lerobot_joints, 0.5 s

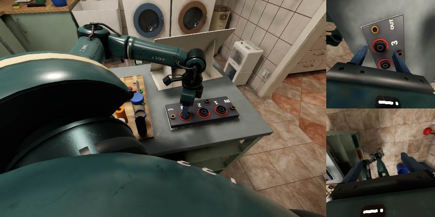R joints 0 122 12 124 -58 81 -122, 326 -335 295, 1 -1 -100, -38 -92 1, 110. L joints 77 65 -89 115 -99 83 -7, 398 285 89, 0 0 -100, 84 54 0, 72. Torso joints 435. Base. Head 50 49. Camera 79 60 520, 42 50 -76, 76 -65 0
{"right_j1.pos": -0.2, "right_j2.pos": 122.0, "right_j3.pos": 11.9, "right_j4.pos": 124.0, "right_j5.pos": -58.1, "right_j6.pos": 81.0, "right_j7.pos": -122.5, "right_grip.pos": 100, "left_j1.pos": 77.2, "left_j2.pos": 65.0, "left_j3.pos": -88.9, "left_j4.pos": 115.2, "left_j5.pos": -99.5, "left_j6.pos": 83.1, "left_j7.pos": -6.7, "left_grip.pos": 65, "t1.pos": 435.4, "forward.pos": 0.0, "left.pos": 0.0, "turn_left.pos": 0.0, "pan.pos": 49.6, "tilt.pos": 49.2}

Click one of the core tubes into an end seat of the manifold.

{"right_j1.pos": -0.6, "right_j2.pos": 122.2, "right_j3.pos": 12.1, "right_j4.pos": 123.8, "right_j5.pos": -58.0, "right_j6.pos": 80.9, "right_j7.pos": -122.5, "right_grip.pos": 100, "left_j1.pos": 77.2, "left_j2.pos": 64.9, "left_j3.pos": -88.9, "left_j4.pos": 115.0, "left_j5.pos": -99.4, "left_j6.pos": 83.1, "left_j7.pos": -6.8, "left_grip.pos": 65, "t1.pos": 435.4, "forward.pos": 55.7, "left.pos": -49.0, "turn_left.pos": 12.3, "pan.pos": 49.4, "tilt.pos": 49.2}
